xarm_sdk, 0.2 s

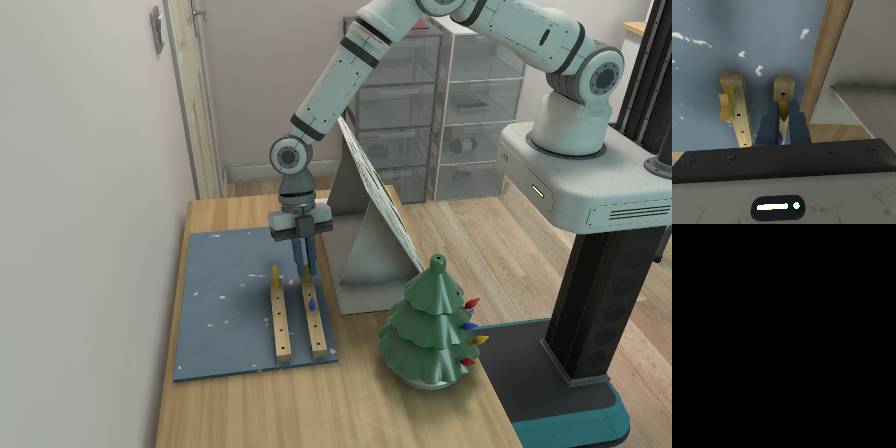R 651 163 854, -5 31 -95, -99 -16 0, 11. Base. Camera 732 964 1494, -14 -82 -56, -99 17 0
arm.set_servo_cartesian([650.9, 162.6, 853.8, 179.8, 18.2, -80.8])
arm.set_gripper_position(83)
base.move(0.0, 0.0, 0.0)

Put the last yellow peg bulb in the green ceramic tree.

arm.set_servo_cartesian([652.7, 184.9, 877.8, 180.3, 16.2, -79.5])
arm.set_gripper_position(0)
base.move(0.2, 0.0, 0.0)
